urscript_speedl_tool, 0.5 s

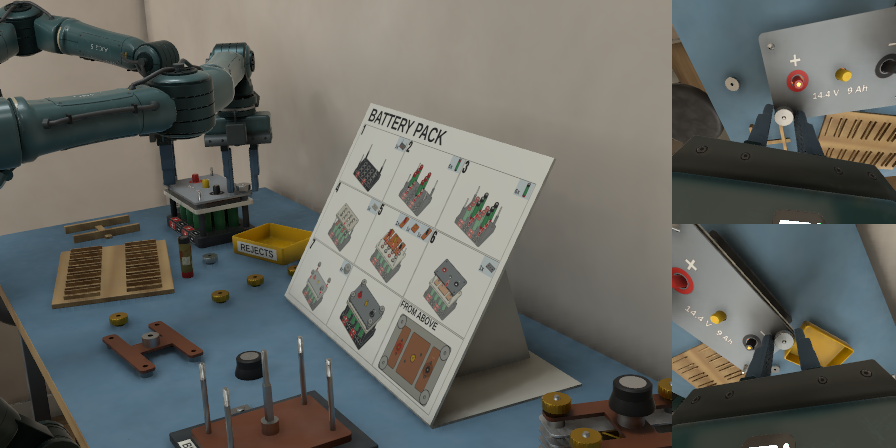R -181 389 1518, 0 100 0, 100 0 2, 31. L -322 388 1609, 0 100 -1, 11 -1 -99, 31. Base. Camera 485, -2 29 96, 100 5 0

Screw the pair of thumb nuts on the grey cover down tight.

speedl(in_tool([0.001, 0.000, 0.000, 0.01, 0.00, -2.23]), a=5) # right
rq_move(184) # right
speedl(in_tool([0.000, -0.001, 0.001, 0.00, 0.00, -2.25]), a=5) # left
rq_move(183) # left
set_base([0.000, 0.000, 0.000])
